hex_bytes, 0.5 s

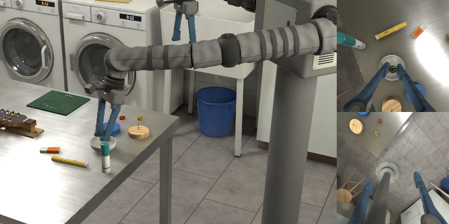R 65 659 1934, 0 100 0, -42 0 91, 124. L -201 844 1574, -23 96 -16, -57 0 82, 21. Camera 1748, 0 44 90, 100 -1 0

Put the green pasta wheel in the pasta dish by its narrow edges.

8008008008008008000007B57F6920800800800D91
